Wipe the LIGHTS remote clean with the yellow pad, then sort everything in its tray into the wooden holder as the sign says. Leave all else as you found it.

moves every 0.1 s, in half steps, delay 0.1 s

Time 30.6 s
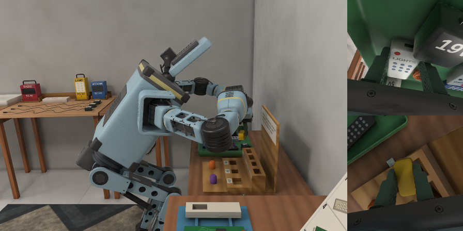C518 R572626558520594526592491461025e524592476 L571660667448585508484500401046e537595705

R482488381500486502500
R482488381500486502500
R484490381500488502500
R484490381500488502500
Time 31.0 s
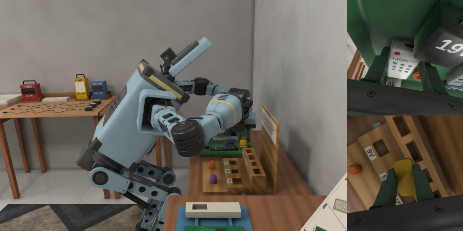C518 R568623529516595529595493471025e500587466 L571660667448585508484500401046e537595705

R488494386500486502500e431492487
R495500391500488502500
R514516403500490502500
R531536415500492502500
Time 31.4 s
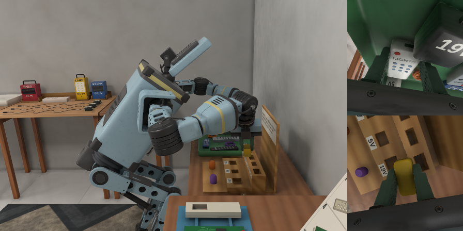C518 R567623504512594531598495479025e489586465 L571660667448585508484500401046e537595705

R551554428502494502500
R566566438501496504500
R575572445501496504500
R575574447
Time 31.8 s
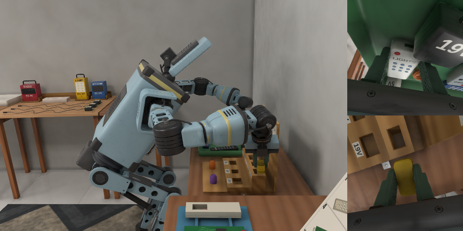C518 R578635491508594533598498483025e500589466 L571660667448585508484500401046e537595705

R571574450500498502500
R562572457500498502500
R546568471500498502500
R530560482
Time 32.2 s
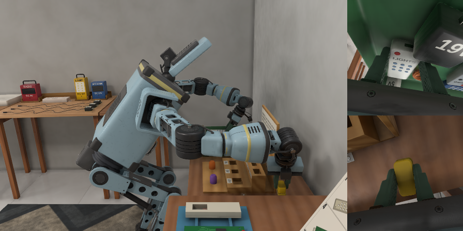C518 R592651480505594534599500485025e514594471 L571660667448585508484500401046e537595705

R517548492
R506536499
R502520500
hold
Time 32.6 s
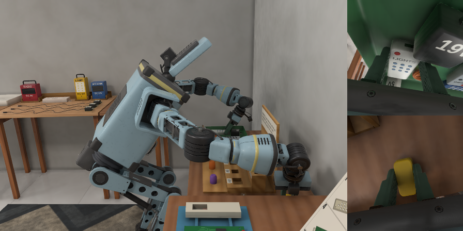C518 R595660478505594533599500485025e518597472 L571660667448585508484500401046e537595705

hold
hold
R500500502500500500525 L500480500
L498458500
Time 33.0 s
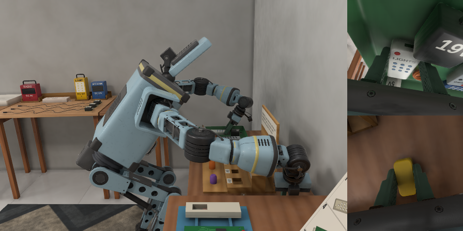C518 R595660479505594533599500485030e518597472 L571659667448585508484500401046e537594705

R498490500 L492438501
R498478500 L480430502e491460521
R498460502 L463428504e484444530
R494444503502504498500 L449430504e477438536
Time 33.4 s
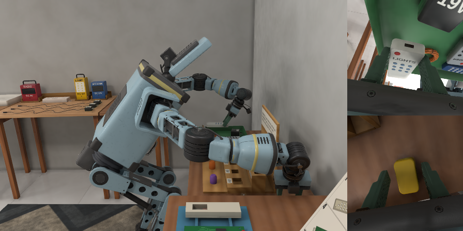C518 R595656479505594533599500485050e517596472 L566644667448585508484500401046e535585710

R482430512503510494500 L443440505e473454539
R469420522505518493500 L447454504e476470533
R454414533509526489500 L467474504
R443412539512532485500e395466473 L490492501
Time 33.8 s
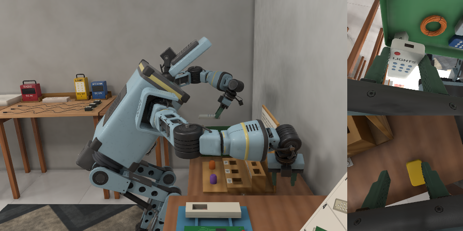C518 R587636484518591536595494468050e503589467 L556634668448585508484500401046e530577718

R436410545514534484500e385472482
R432410548518536484500e388482490
R429410550522536485500e385484500
R429410550524534485500e392490507 L500500500
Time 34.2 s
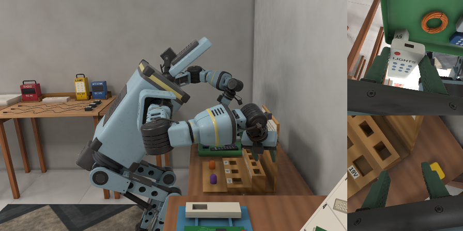C518 R574618494538584539583488446050e478584465 L556634668448585508484500401046e530578718

R430410548526532485500
R432406548528532485500
R432412546528530485500
R436416545528526487500
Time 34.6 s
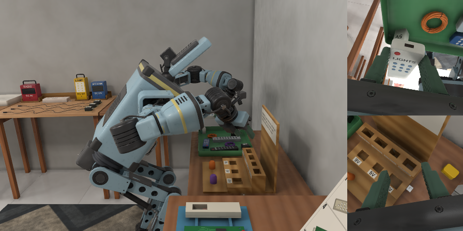C518 R559599504557571542566492425050e456584469 L556634668448585508484500401046e530578718

R445428538526522489500
R458442529519516490500
R478468515511508495500
R493490505504502499500
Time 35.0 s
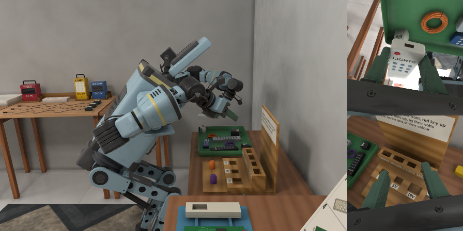C518 R549586511566561543555499417050e445586473 L556634668448585508484500401046e530577718

hold
hold
hold
B498499495
B495499485
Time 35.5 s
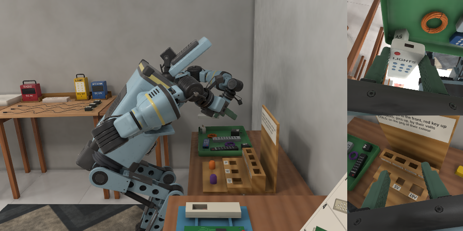C518 R549586511567561544555500417050e444586473 L556634668448585508484500401046e530577717

B492498473
B490497463
B487497454
B484497446
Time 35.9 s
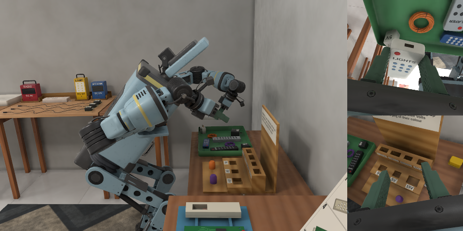C518 R537586500570561537547500412050e425586472 L558634656449585513475500403046e537577705

B482496439
B481496433
B479496428
B478496424
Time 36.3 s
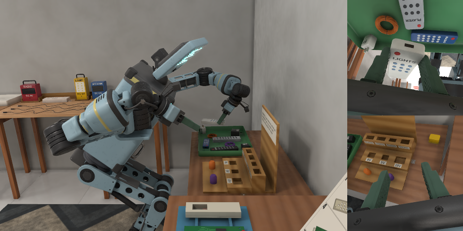C518 R507586481576560523529500404050e390586477 L558634631452585523456500410046e548578682

B478496422
B478495422
B478495424
B479496427
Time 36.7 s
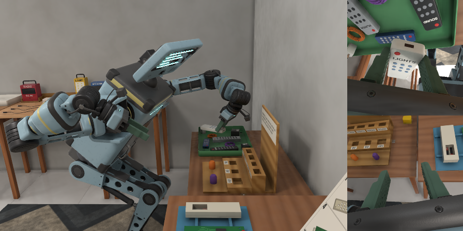C518 R466586467580560504506500400050e352586490 L551634600459585534436500423046e553578652

B480496432
B482496437
B484497444
B486497453
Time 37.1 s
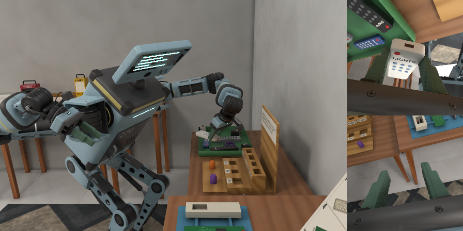C518 R428586463579560488485500401050e323586508 L539634576467585541422500438046e552577627

B489497462
B492498471
B495499481
hold
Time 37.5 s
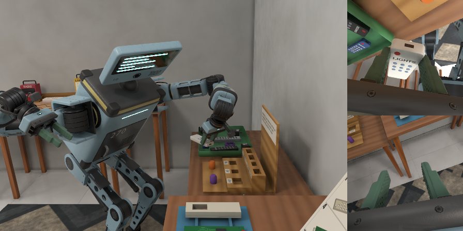C518 R409586464577560479474500403050e311586519 L531634564472585545415500447046e550577616

hold
hold
hold
hold
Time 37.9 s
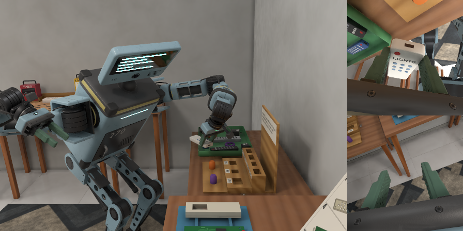C518 R408586464577560479474500404050e311586519 L531634564472585545415500447046e550577616

L517494492496494481500
L538486483492486463500
L551478476486480450500
L560476471481476441500e491454507
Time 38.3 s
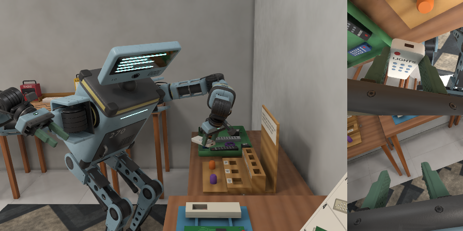C518 R408586464577560479474500404050e311586519 L536632561485591540420513441046e550572616

L568472470478474435500e489450509
L570468468474472434500e487452506
L571466466468472436500
L571464466465472437500
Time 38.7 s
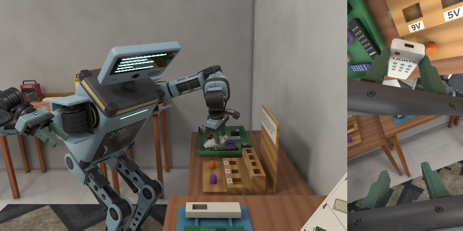C518 R408586464577561479474500404050e311586519 L551626554525594523447533422046e547562618

L573462467461474439500
L571462466459476441500
L566462468454478444500e504508502
L562466469454482448500
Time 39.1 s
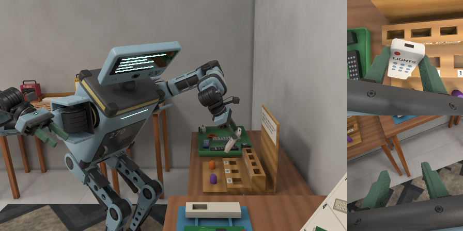C518 R408586464577560479474500404050e311586519 L569616546566575502481520404046e547560619

L551478476461486457500
L536492482472490468500
L522508489482494480500
L511516495491498491500
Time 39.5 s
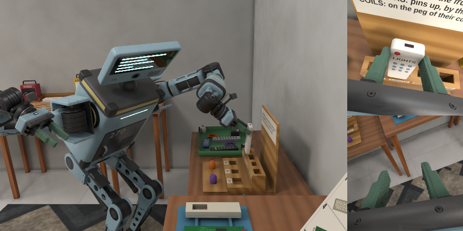C518 R408586464577560479474500404050e311586519 L577614542582557494492502400046e548564618

L504510499497500496500
hold
hold
L502508500
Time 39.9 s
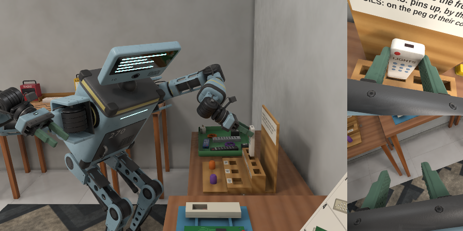C518 R408586465577560479474500404050e311586519 L578616541584554493492499400046e548565618

L502518498502500500500
L502528498
L502536500
L502548502
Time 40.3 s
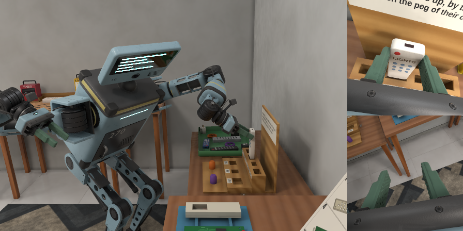C518 R408586464577560479474500404050e311586519 L578621541584554493492500400046e549568617

L500558500
L500550500e501520488
L498538500
L498520500
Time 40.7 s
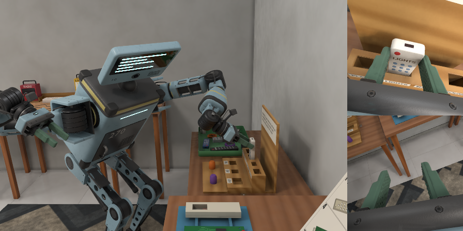C518 R408586464577560479474500404050e311586519 L579631541584554493492500400046e549573614

hold
hold
hold
L500500500500500500510
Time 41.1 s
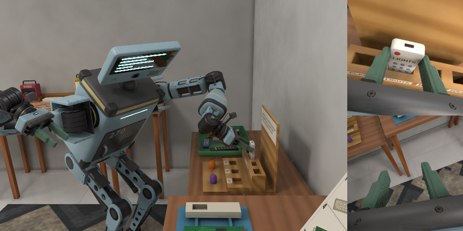C518 R408586465577560479474500404050e311586519 L578633541584554493492500400046e549573614

hold
hold
hold
L498498500
L492494501
